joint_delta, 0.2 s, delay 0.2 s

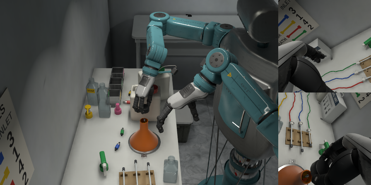R joints 99 49 -91 122 67 -62 43, 469 -122 1005, -1 -1 -100, 81 59 -1, 31, tips 16 22 124, 21 68 126, 4 68 125. L joints 115 46 -74 120 79 -98 71, 462 172 1175, 0 0 -100, -100 0 0, 96, tips 15 12 123, 21 -106 124, 4 -106 125. Torso joints 299. Base. Camera 776 783 1790, -24 -77 -60, -95 31 -1

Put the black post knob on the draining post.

R486503495503480510506485t501517496i500489497m500495498 B500500500
